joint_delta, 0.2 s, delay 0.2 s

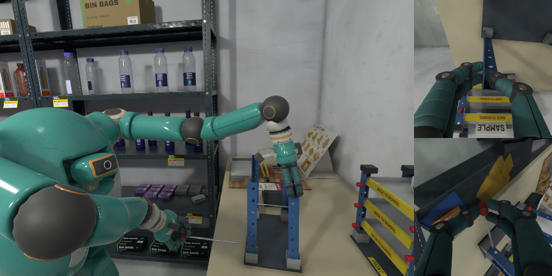R joints 89 32 -103 117 24 -37 60, 342 117 65, 23 65 -72, 9 73 68, 7, tips 0 -12 144, 12 13 146, -12 11 146. L joints 91 22 -32 41 47 -97 -60, 678 131 253, 25 1 -97, -8 100 -1, 0, tips 0 7 144, 12 -6 146, -12 -6 146. Torso joints 480. Base. Camera 624 -502 539, -29 93 -21, 96 29 -3

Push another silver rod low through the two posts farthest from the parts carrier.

R520498502463524529485493t500510496i500490496m500495498 L494501499508501494505500t500478486i500518491m500519490 T499 B500500500
